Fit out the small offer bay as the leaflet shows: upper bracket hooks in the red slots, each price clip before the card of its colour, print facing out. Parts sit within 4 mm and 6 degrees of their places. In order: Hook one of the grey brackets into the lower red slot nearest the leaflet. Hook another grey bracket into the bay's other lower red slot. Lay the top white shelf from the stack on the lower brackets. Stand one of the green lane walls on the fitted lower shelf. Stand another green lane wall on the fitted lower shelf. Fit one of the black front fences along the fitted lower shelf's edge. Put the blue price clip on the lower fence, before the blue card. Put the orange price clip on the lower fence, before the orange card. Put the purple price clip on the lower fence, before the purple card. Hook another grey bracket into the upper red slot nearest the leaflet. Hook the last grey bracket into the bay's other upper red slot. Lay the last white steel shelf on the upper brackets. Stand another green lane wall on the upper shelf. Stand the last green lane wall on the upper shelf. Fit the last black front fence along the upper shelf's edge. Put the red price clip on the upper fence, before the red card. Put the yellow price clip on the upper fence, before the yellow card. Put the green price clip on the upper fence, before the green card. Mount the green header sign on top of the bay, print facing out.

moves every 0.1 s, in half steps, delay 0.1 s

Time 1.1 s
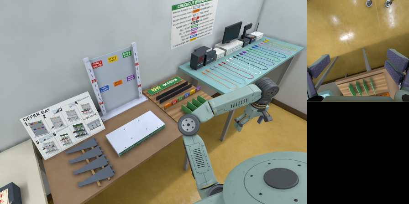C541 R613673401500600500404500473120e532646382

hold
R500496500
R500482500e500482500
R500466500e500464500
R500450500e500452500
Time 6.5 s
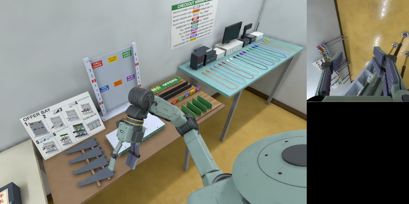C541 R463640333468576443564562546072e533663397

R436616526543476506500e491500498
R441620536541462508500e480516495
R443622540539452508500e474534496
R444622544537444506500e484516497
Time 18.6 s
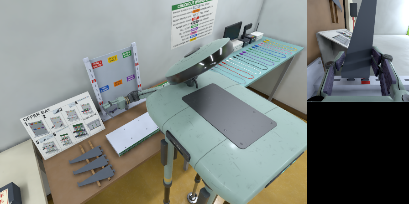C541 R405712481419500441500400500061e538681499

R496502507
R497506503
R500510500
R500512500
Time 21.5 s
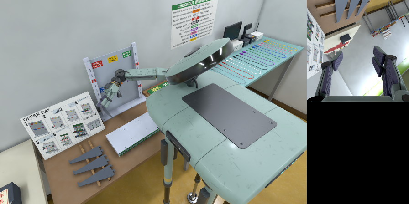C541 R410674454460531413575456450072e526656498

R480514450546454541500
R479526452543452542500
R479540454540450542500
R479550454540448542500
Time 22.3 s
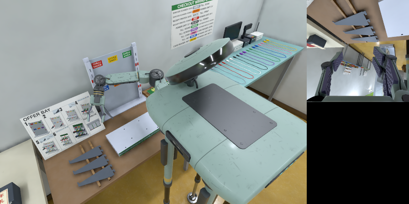C541 R401690435492565425596526512071e497656495

R477560460535442539500
R477554460532442537500
R477548460532440537500
R475546459532438537500
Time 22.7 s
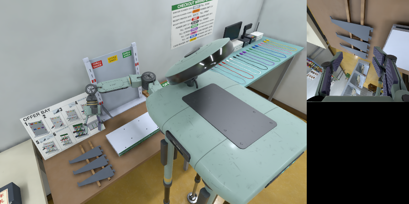C541 R396702426500580440571542557071e484658490

R477540460530438535500
R477534460529436534500
R475528459529434531500
R474526458529434531500
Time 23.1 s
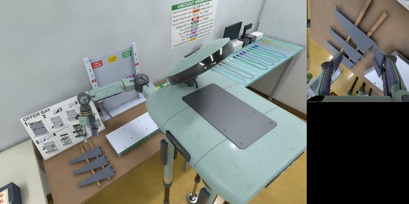C541 R391710418502591459527539588072e473657484

R475524459529434531500
R475524459529434531500
R475520459527434530500
R475518462526438528500
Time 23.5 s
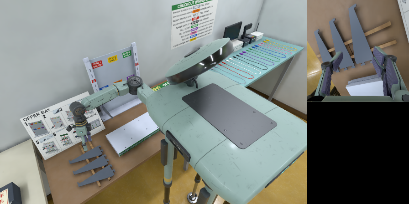C541 R386715410497598478476520595071e463656476

R480516469521446524500
R485512475515460519500
R491506486509478511500
R497502495
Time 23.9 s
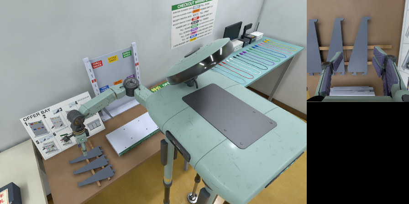C541 R382718403487599489443502582072e458654471

hold
hold
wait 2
R510526507505500491500
R519552515512500484500
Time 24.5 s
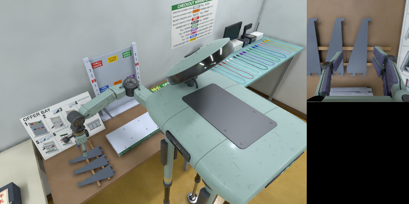C541 R382718403486599490442500581072e458654470

R522568517515500481500
R521568516513500482500
R513562512508500488500
R504548504
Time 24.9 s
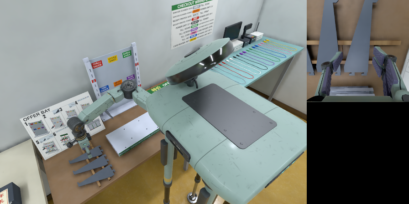C541 R386730406498600498442500581071e454657467

R501528501
hold
hold
R500498500500500500479
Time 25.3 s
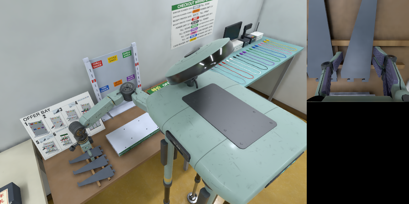C541 R387737407500600499442501581072e453661467

hold
hold
hold
hold
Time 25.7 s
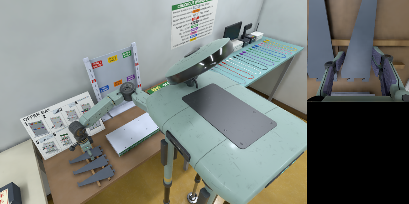C541 R387737407500600499442501581062e453660467

hold
hold
hold
R501476501501502499500
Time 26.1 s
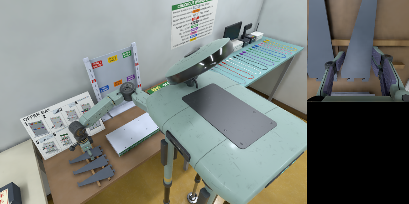C541 R387737407500600499442501581062e453660467

R507454504500508497500
R523440513497524489500
R542444525493542481500
R556446534493556475500
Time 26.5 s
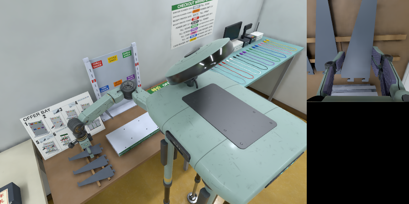C541 R389729408503600499448503585062e455657468

R564448539491566471500
R569448540491570468500
R569448540490570467500
R569448540490568467500
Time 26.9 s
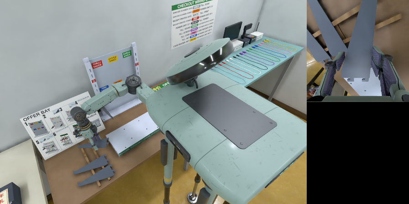C541 R401719416519597488490514599062e463652475

R567450542491566468500
R569450543490568467500
R566456543488568465500
R566460546487568464500
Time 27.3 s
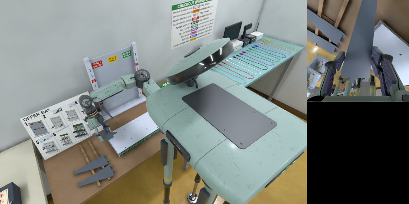C541 R415709424530591470540517590062e477648484

R564464549487566464500
R564468549484564464500
R561474552482564463500
R560480553481562461500
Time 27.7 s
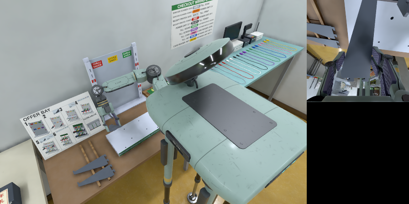C541 R428701433531579447580509560062e496646492

R560482556481562461500
R558486558480560463500
R558490561478560462500
R557494565477560460500
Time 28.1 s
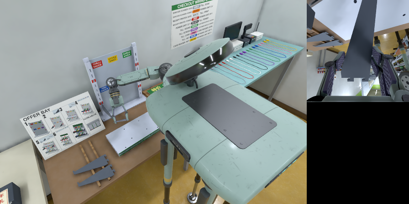C541 R440697445521563426598491519062e517647496

R556498566474560460500e597500493
R555500571471558460500
R551504572471556460500
R551508581468554461500
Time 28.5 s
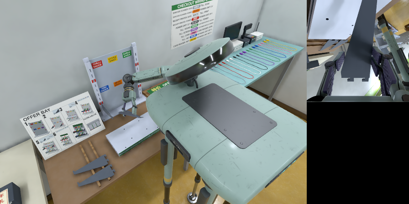C541 R451697458501545411592464483062e537647495

R550510582467552462500
R546512587465550464500
R546516592461552462500
R543522595460550464500
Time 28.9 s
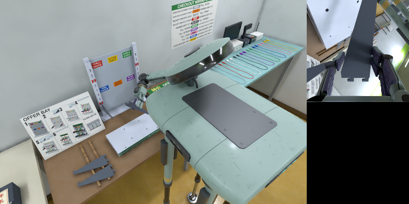C541 R462699475475527407566435464062e551651492

R544524598458548465500
R541526604456548466500
R541528607454550467500
R540530608454550467500
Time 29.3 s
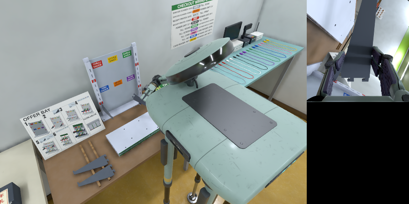C541 R470703496448509415534411469062e560657490

R537530606454548467500
R526524596463540472500
R513520584471530479500e492516506
R494512567484518488500
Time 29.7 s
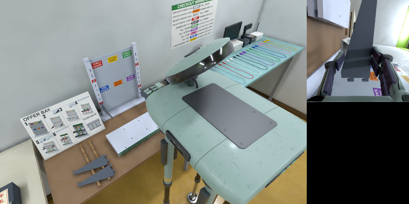C541 R478709517424501435506400492062e564663489

R479506548494508495500
R477502528
hold
R497498500
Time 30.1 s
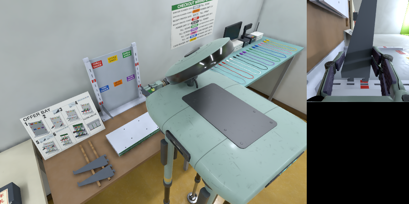C541 R476711528419501442500400500062e559666492

hold
hold
hold
R497498500
hold
